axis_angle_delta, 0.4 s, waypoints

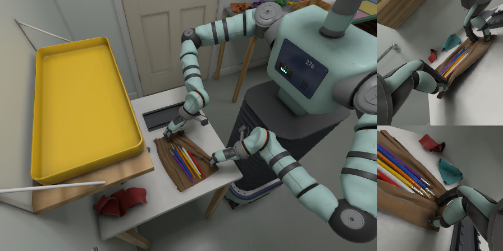R 522 -94 16, 0 0 -100, 100 1 0, 37, tips 13 14 104, 18 64 106, 3 64 105. L 439 92 43, 25 -15 -96, -96 5 -26, 0, tips 12 -32 105, 19 -40 105, 5 -40 106. Base. Camera 673 336 709, -26 -53 -80, -91 40 3

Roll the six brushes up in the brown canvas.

right gripper: 2.2; thumb: 0.0 0.7 0.0; index: 0.0 -1.0 0.0; middle: 0.0 -0.8 0.0
left gripper: 0.1; thumb: 0.2 -1.7 -0.6; index: -0.2 0.9 -0.4; middle: 0.0 0.6 -0.3
